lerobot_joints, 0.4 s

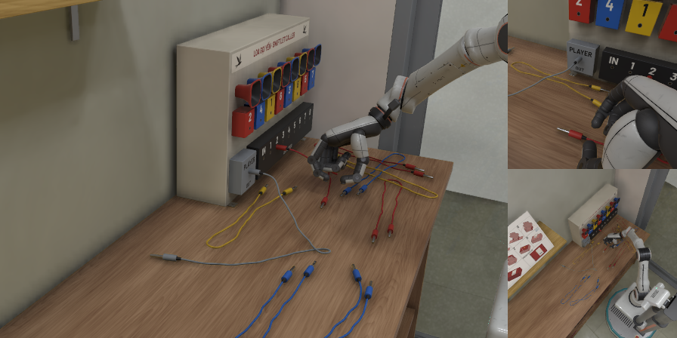R joints 40 32 95 36 69 -91, 614 -215 44, -5 47 -88, 99 14 2, 11, tips 24 43 155, 25 91 157, 9 61 105, -14 57 94, -30 55 84. Torso joints 425. Base. Camera 173 1243 684, 39 -84 -37, -90 -43 4
{"j1.pos": 40.3, "j2.pos": 31.8, "j3.pos": 94.5, "j4.pos": 36.4, "j5.pos": 69.4, "j6.pos": -90.8, "grip.pos": 8, "thumb_x.pos": 24.5, "thumb_y.pos": 43.3, "thumb_z.pos": 154.9, "index_x.pos": 24.7, "index_y.pos": 90.6, "index_z.pos": 156.9, "middle_x.pos": 8.5, "middle_y.pos": 61.5, "middle_z.pos": 105.4, "ring_x.pos": -13.9, "ring_y.pos": 57.2, "ring_z.pos": 94.0, "little_x.pos": -30.0, "little_y.pos": 55.2, "little_z.pos": 84.4, "t1.pos": 424.7, "forward.pos": 0.0, "left.pos": 0.0, "turn_left.pos": 0.0}

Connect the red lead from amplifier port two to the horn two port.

{"j1.pos": 38.2, "j2.pos": 32.4, "j3.pos": 95.8, "j4.pos": 38.4, "j5.pos": 66.8, "j6.pos": -91.3, "grip.pos": 8, "thumb_x.pos": 24.5, "thumb_y.pos": 43.4, "thumb_z.pos": 154.9, "index_x.pos": 24.4, "index_y.pos": 89.9, "index_z.pos": 156.7, "middle_x.pos": 8.4, "middle_y.pos": 61.8, "middle_z.pos": 105.9, "ring_x.pos": -13.9, "ring_y.pos": 57.3, "ring_z.pos": 93.6, "little_x.pos": -29.6, "little_y.pos": 55.1, "little_z.pos": 84.3, "t1.pos": 424.7, "forward.pos": 0.1, "left.pos": 0.0, "turn_left.pos": 0.0}
